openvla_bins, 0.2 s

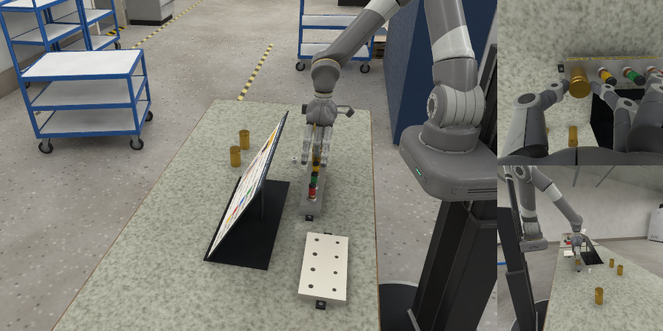R 237 -58 1459, 0 88 48, -27 46 -85, 34, tips 0 -31 176, 30 116 164, 0 26 178, -30 117 164. Base. Camera 854, -2 -84 -54

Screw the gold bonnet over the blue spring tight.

128 128 128 130 194 170 31 128 128 128 128 124 131 128 128 128 128 124 131 128 128 128
